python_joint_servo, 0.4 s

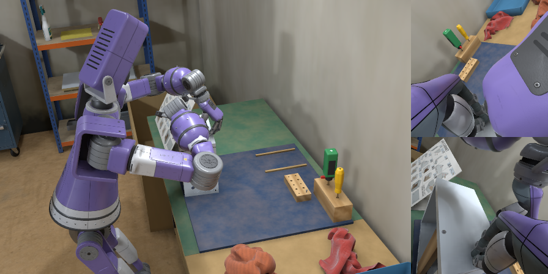R joints 85 18 -73 127 49 -86 54, 343 102 1100, 4 4 -100, 69 72 5, 0, tips 14 42 123, 22 51 125, 4 49 125, -12 51 122. L joints 83 52 -59 121 73 -90 33, 410 147 1101, -22 13 -97, -84 48 25, 0, tips 13 -44 121, 22 -48 124, 3 -49 125, -13 -51 122. Torso joints 513. Base. Camera 117 -1457 1999, 15 86 -49, 98 -21 -6
right.servo_j([1.484, 0.309, -1.272, 2.211, 0.852, -1.509, 0.938])
right.gripper.move(0.000)
right.move_thumb(0.014, 0.042, 0.123)
right.move_index(0.022, 0.051, 0.125)
right.move_middle(0.004, 0.049, 0.125)
right.move_ring(-0.012, 0.051, 0.122)
left.servo_j([1.448, 0.900, -1.037, 2.105, 1.278, -1.572, 0.574])
left.gripper.move(0.000)
left.move_thumb(0.013, -0.044, 0.121)
left.move_index(0.022, -0.048, 0.124)
left.move_middle(0.003, -0.049, 0.125)
left.move_ring(-0.013, -0.051, 0.122)
torso.move(0.513)
base.move(0.000, 0.000, 0.000)

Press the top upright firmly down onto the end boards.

right.servo_j([1.468, 0.309, -1.288, 2.204, 0.823, -1.494, 0.933])
right.move_thumb(0.023, 0.088, 0.091)
right.move_index(0.018, 0.021, 0.107)
right.move_middle(0.005, 0.036, 0.117)
left.servo_j([1.429, 0.907, -1.043, 2.107, 1.259, -1.554, 0.567])
left.move_thumb(0.013, -0.042, 0.121)
left.move_index(0.023, -0.053, 0.127)
left.move_middle(0.003, -0.051, 0.126)
left.move_ring(-0.013, -0.052, 0.122)
torso.move(0.511)
